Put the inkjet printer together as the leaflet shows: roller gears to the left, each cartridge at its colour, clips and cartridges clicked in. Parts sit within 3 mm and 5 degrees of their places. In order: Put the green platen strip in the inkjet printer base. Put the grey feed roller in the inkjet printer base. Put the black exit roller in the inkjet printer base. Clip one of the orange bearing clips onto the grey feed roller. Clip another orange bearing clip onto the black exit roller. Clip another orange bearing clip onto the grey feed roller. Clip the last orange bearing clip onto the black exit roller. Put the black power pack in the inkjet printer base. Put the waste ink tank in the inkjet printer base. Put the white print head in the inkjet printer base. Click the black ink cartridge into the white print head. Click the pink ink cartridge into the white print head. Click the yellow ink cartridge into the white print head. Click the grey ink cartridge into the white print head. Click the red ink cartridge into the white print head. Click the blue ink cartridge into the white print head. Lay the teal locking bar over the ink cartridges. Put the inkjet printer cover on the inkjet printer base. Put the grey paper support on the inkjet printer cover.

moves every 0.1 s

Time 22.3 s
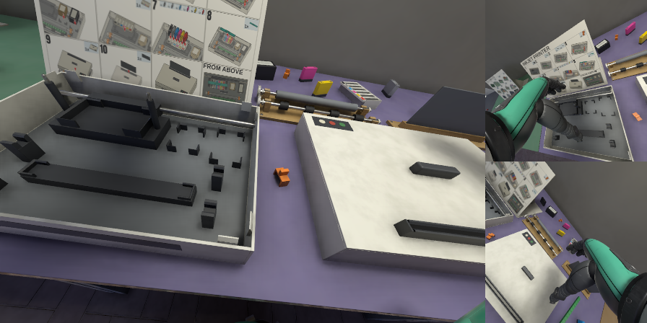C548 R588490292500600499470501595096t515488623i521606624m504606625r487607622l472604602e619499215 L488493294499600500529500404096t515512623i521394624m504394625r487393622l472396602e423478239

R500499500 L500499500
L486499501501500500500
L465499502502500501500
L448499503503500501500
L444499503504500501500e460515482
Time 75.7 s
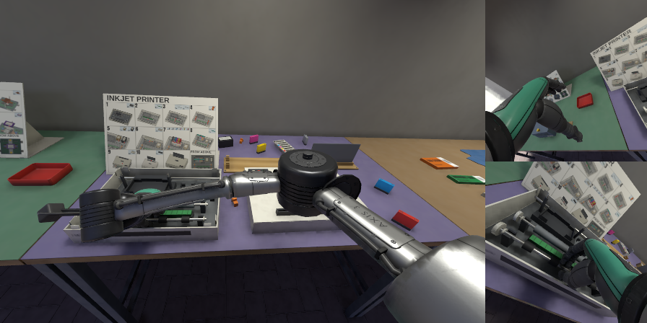C534 R443603323499599512495488599011t515534624i524560625m506559625r490540562l479539558e529550308 L369519301488594532530534411096t515512623i521394624m504394625r487393622l472396602e374544207

Rm499504502r500500502l501500502
Rt500498500i500503500m499505501r500500502
Rm499505501r500500502
R501499501i500503501m500506502r500500502
R501498501t500498501i500503501
hold
Rm501505502
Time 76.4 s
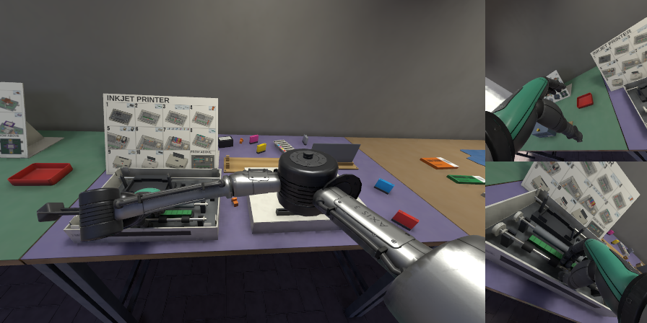C534 R443603323499599512495488599015t515532624i523562625m506561625r490540566l479539560e529549308 L369519301488594532531534411096t515512623i521394624m504394625r487393622l472396602e374544207

R500499501
Ri501502501
hold
hold
R500493501m501505501
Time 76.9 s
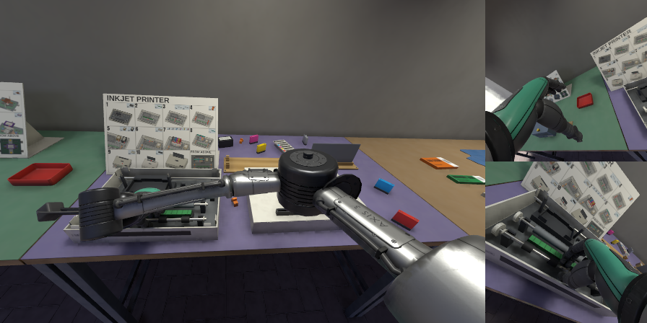C534 R443603323499599512495488599016t515531625i524562626m506562625r490540566l479539560e529549308 L369519301488594532530534411096t515512623i521394624m504394625r487393622l472396602e374544207

R500486501
R500480500t500501500
R501477499i500499499m500498499e501489502
R500478499i500498499m499496499e501488501
R500481499
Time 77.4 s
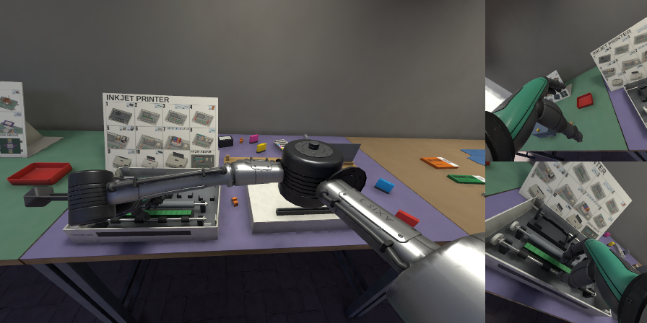C534 R443594323499599512495488599017t515532625i524562625m507564626r490540566l479539560e529545309 L369519301488594532530534411096t515512623i521394624m504394625r487393622l472396602e374543207

R500488500
Rm500499500
hold
hold
Rt500499500i500502501m500499499
Rt500489502i499513503m499493494
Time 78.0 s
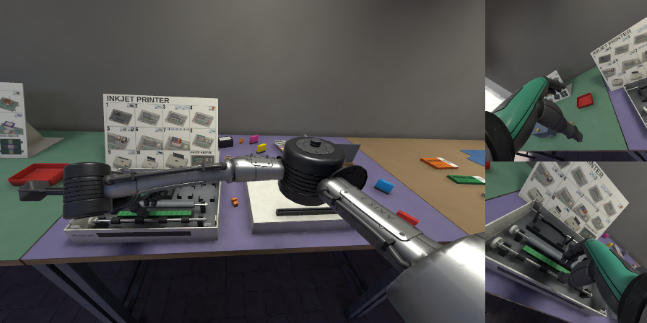C534 R443591324499599512495488599015t515532625i524562625m506562625r490540566l479539560e529544309 L369519301488594532531534411096t515512623i521394624m504394625r487393622l472396602e374544207

Rt500474502i497528503m499482476
Rt500463499i494536499m500481459
Rt500466496i495530495m501490463
Ri494517495m501500475
Rm500501489
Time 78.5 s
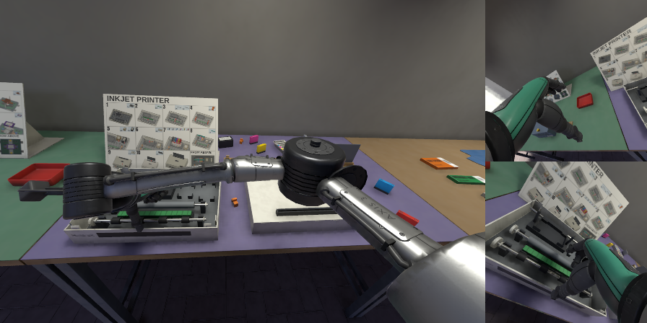C534 R443591324499599512495488599066t515491624i518601626m506543580r490540566l479539560e529544309 L369519301488594532531534411096t515512623i521394624m504394625r487393622l472396602e374544207

Rm500501494
Rm500500497
hold
hold
R521499509499496500500t500504501i499499500
R541499519498493500500t500512502i499494501
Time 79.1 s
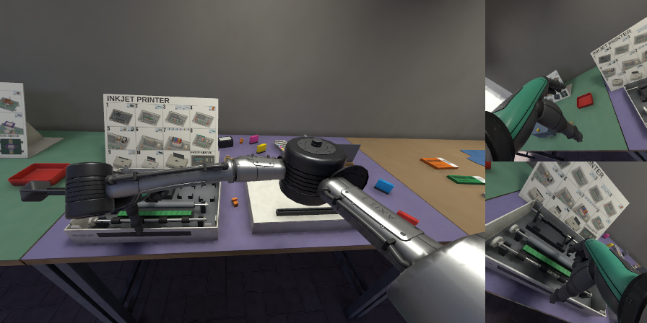C534 R446591325499599511493489599069t515488623i515601625m506544574r490540566l479539560e533544310 L369519301488594532531534411096t515512623i521394624m504394625r487393622l472396602e375544207

R553499525497491500500t500517501i499489500e565499511
R553499524496491500500t500515500i500493499e565497505
R552499523496491500500t500511500e564498499
R551498523497491499500t500511500i500495499e562499493
R551499523497490499500t500514500i500489500e559500488
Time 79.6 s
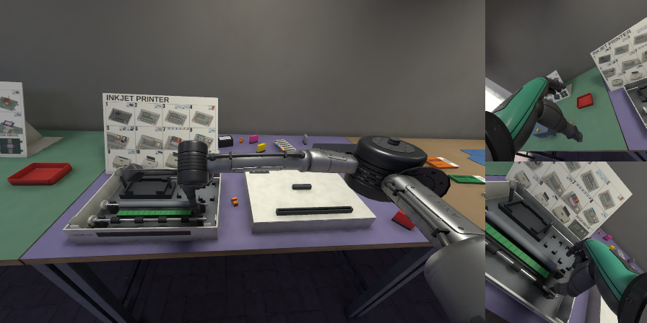C534 R472591336498600506477494597042t515509624i515589625m506544574r490540566l479539560e566543311 L369519301488594532530534411096t515512623i521394624m504394625r487393622l472396602e374543207

R552501524497490499500t500513500i500488500e556500483
R552504524497491499500t500510500i500488500e552500480
R548507522497492499500t500508500i500488500
R534513515497494499500t500508500i500488500
R518514509499496499500t500499500i500497500
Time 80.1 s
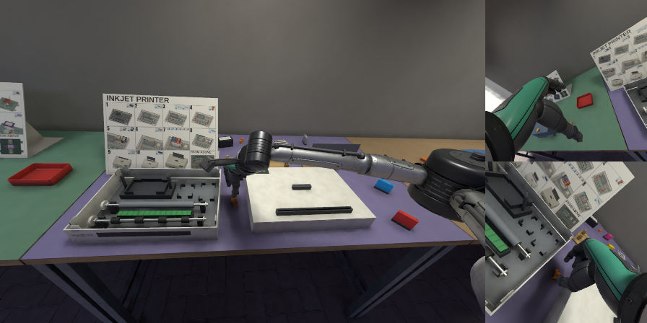C534 R496595347498600500462499593017t515525624i515570626m506544574r490540566l479539560e589543302 L369519301488594532530534411096t515512623i521394624m504394625r487393622l472396602e374544207

R507510503t501510498i501489498m500500498r500500499l500500499
R502503501t500502500i500496500m500500501r500500501l500501500
Rt500503500i500496500m500500501l500501500
R500499500t500502499i500497499m500500501r500500501
R500501500t500500501i499500500l500499500
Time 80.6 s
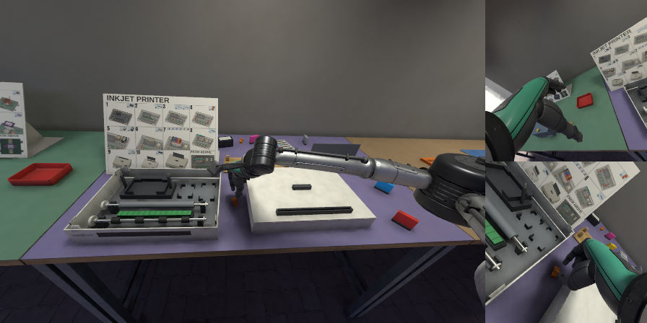C534 R498598348499600500461499592009t515530624i515563625m506543574r490540567l479540559e591544301 L369519301488594532530534411096t515512623i521394624m504394625r487393622l472396602e374544207

R500511500499500501500t500505499i500494499m500500499r500500499l500499500
R500520500t501511497i502488497m500500497r500500497l500500497
R501519500t500499500i500501500m500500501r499500500l501500500
R500511500m500500501r500500501l500500501
hold
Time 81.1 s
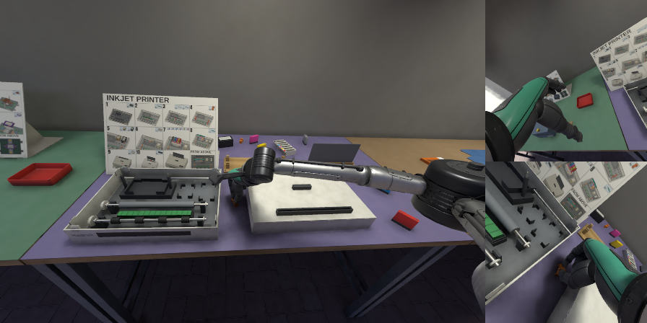C534 R498605348498600499461500592004t515533623i516560624m506543574r490540566l479539559e591547301 L369519301488594532530534411096t515512623i521394624m504394625r487393622l472396602e374543207

Ri499504501
hold
Rt500505500i500497500
hold
Ri501496500
Rt500504500i501496500
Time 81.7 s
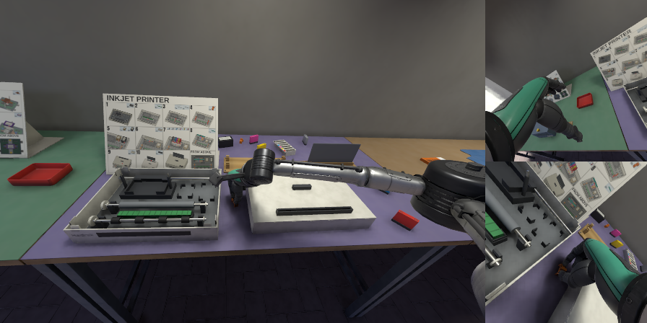C534 R498605348498600499461500592002t515535624i516560625m506543574r490540566l478539560e591547301 L369519301488594532530534411096t515512623i521394624m504394625r487393622l472396602e374544207

hold
Rt500499500i499500500
Rt500504499i500496499r500500499l501500499
Rt501506498i501494498m500500497r500500497l501500498
Rt500507498i501493498l501500497
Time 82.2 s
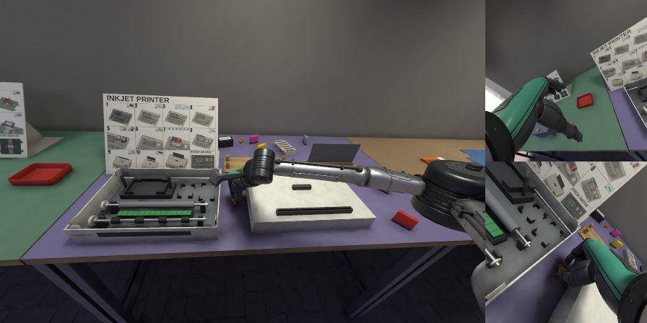C534 R498605348498600499461500592000t515537624i516558625m506543574r490540565l479539559e591547301 L369519301488594532530534411096t515512623i521394624m504394625r487393622l472396602e374544207

Rm500500497r500500497
Rt500505499i501495499m500500497r500500497l500500498
Rt501506498i501494498m500500497r500500497l500500498
Rt501508498i501493498m500500497r500500497l500500498
R500490500500502500500t501509497i501491497m500500497r500500497l501501498
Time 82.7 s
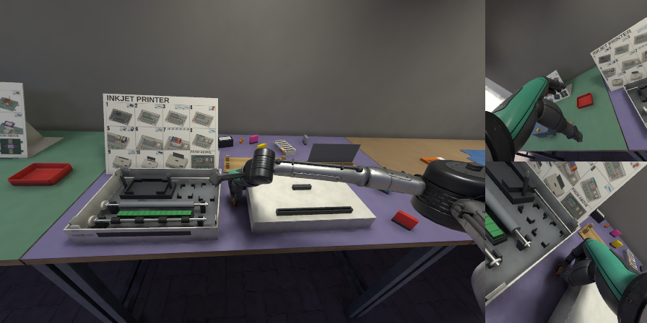C534 R498605348498600499461500592000t516539624i516555625m506544569r490540561l479539555e591547301 L369519301488594532531534411096t515512623i521394624m504394625r487393622l472396602e374544207

R498471499500505500500t501510497m500500497l501501498e497489503
R492458497500509501500i502490497m500500497r500501498l500501498e490485507
R484457493499512501500m500500497r500501498l500501498e482486511
R474466489499513500500e470490516
R465478486500513500500e460493518
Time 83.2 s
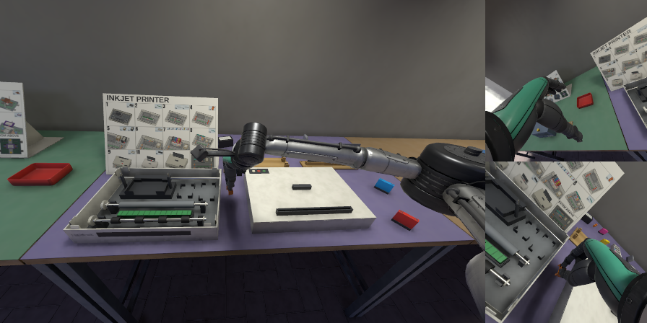C534 R492588346497600499476500597000t516539624i517555625m507544564r491541558l479541552e584541305 L369519301488594532530534411096t515512623i521394624m504394625r487393622l472396602e374543207

R459492484500513500500i501490496m500501498r499501499l500501499e453497518
R458502484500514500500
R466511486499512500500
R480515492500508500500r500501499
R493514497
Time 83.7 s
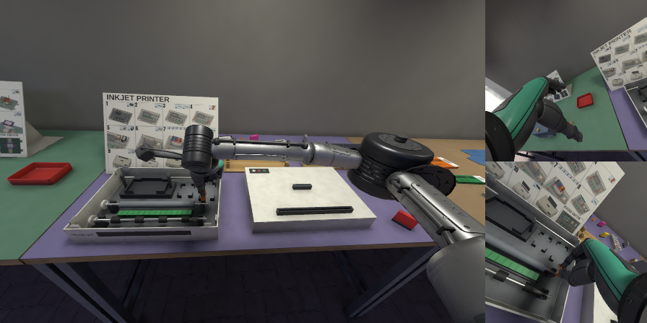C534 R475590339497600499497501600000t515539624i516555625m507545563r490542557l478542551e563542312 L369519301488594532531534411096t515512623i521394624m504394625r487393622l472396602e375543207

R499506499
hold
hold
hold
R500501500
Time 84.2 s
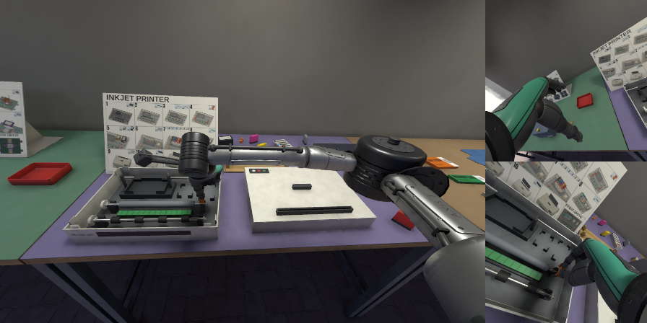C534 R474592339497600499498501600000t515539624i516555625m507545563r490542556l478542551e562543312 L369519301488594532530534411096t515512623i521394624m504394625r487393622l472396602e374543207

R500503500502501500500
R500505499503501500500
R499505499504501500500
R500505499
R500504500
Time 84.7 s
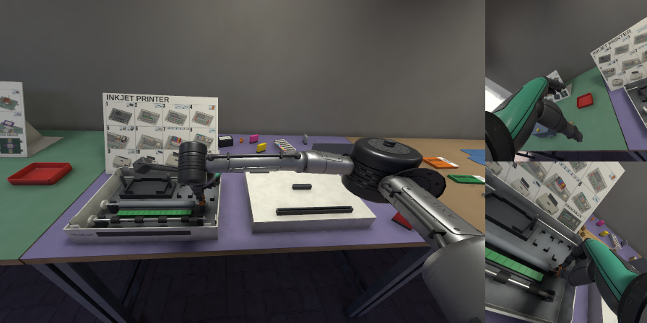C534 R474595339497600504499496600000t515539624i516555625m507545563r490542556l478542551e561544312 L369519301488594532531534411096t515512623i521394624m504394625r487393622l472396602e374543207

R501505500
R500505500
R500505500
R500504500
hold
